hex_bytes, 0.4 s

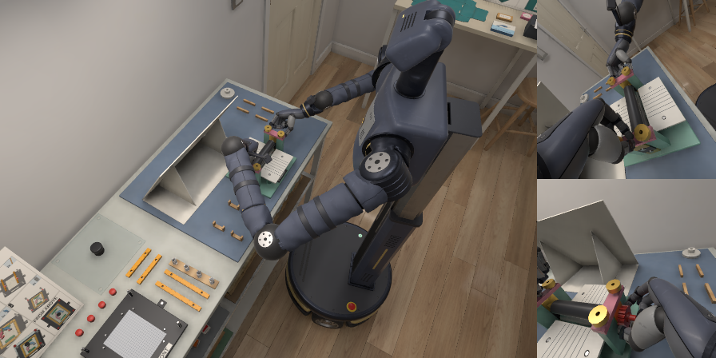R 71 1095 975, -40 64 -65, -86 0 52, 16, tips 10 27 123, 14 71 125, 6 45 63, -10 43 56, -22 42 51. L -27 1051 803, -1 100 0, -33 0 -94, 0, tips 14 -37 124, 18 -48 122, 6 -44 66, -9 -40 58, -21 -40 52. Base. Camera 1194, 3 82 57, 100 -4 0

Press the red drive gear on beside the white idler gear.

7D87FE7CD8397FB7E9FF17F18007FB8008008008008008008008008008008008007FF7FB803800800800FED8097DE7F78058207EF8017F27EF7F57EC7E77FB7F47F4800800803
